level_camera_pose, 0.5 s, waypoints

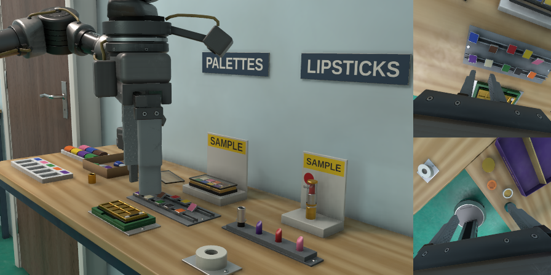R -71 124 483, 0 100 0, 29 0 -96, 110. L -162 304 1068, 0 100 0, 68 0 -73, 30. Camera 1207, 0 19 98, 100 0 0
R482531371500600500529500404110 L459576517500600500568500427030

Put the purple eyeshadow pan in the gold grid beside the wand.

L459580526500600500569500428030
